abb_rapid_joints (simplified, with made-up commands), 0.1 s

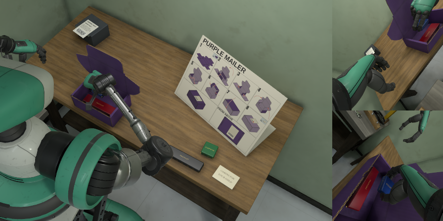R joints 40 17 -62 93 39 -55 -27, 461 88 897, 35 -5 -94, 16 99 1, 50, tips 15 15 124, 24 80 125, 7 80 125, -10 43 56, -22 41 51. L joints 0 47 10 103 67 -71 -30, 448 373 952, 0 -1 -100, -85 53 -1, 50, tips 15 -14 124, 21 -80 125, 4 -80 125, -13 -80 122, -27 -82 109. Torso joints 359. Base. Camera -238 -516 2103, 50 21 -84, 39 -92 0
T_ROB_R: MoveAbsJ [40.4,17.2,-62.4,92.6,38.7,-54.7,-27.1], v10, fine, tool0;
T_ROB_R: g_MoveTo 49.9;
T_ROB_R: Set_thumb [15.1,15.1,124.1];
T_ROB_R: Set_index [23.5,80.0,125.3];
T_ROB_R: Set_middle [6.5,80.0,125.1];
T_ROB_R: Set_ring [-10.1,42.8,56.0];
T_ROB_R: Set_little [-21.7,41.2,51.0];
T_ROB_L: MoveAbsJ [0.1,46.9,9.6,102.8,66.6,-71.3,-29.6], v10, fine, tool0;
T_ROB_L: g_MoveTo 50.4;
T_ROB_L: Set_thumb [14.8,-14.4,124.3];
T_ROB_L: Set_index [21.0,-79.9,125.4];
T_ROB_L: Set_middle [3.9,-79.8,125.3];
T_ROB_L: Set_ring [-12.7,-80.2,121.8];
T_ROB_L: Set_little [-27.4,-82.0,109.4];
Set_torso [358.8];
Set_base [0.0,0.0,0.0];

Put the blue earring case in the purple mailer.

T_ROB_R: MoveAbsJ [40.1,15.7,-63.1,86.4,38.7,-49.9,-30.3], v300, fine, tool0;
T_ROB_R: g_MoveTo 35.1;
T_ROB_R: Set_thumb [16.0,32.6,121.1];
T_ROB_R: Set_index [22.7,71.4,124.3];
T_ROB_R: Set_middle [6.3,70.4,123.0];
T_ROB_R: Set_ring [-10.2,43.1,55.8];
T_ROB_R: Set_little [-21.0,40.4,51.7];
T_ROB_L: g_MoveTo 50.6;
T_ROB_L: Set_thumb [14.8,-14.6,124.3];
T_ROB_L: Set_index [21.1,-79.7,125.2];
T_ROB_L: Set_middle [3.8,-80.3,125.2];
T_ROB_L: Set_ring [-12.7,-80.6,121.7];
T_ROB_L: Set_little [-27.3,-82.3,109.4];
Set_base [0.1,0.1,0.0];
